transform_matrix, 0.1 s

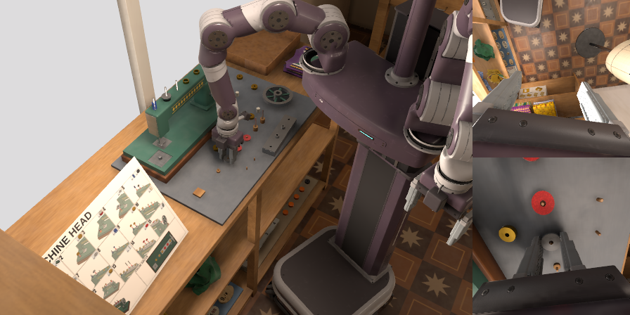R 298 -335 32, 1 0 -100, -34 94 0, 31. L 294 359 432, 0 0 -100, 0 100 0, 94. Base. Camera 946 574 1230, -41 -54 -73, -79 61 -1
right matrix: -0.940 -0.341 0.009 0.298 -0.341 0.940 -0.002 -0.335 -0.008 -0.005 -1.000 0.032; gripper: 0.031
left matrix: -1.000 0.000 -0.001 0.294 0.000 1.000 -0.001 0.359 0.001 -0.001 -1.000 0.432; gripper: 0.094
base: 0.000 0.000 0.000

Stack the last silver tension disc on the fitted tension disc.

right matrix: -0.940 -0.341 0.010 0.300 -0.341 0.940 -0.002 -0.337 -0.009 -0.005 -1.000 0.048; gripper: 0.021
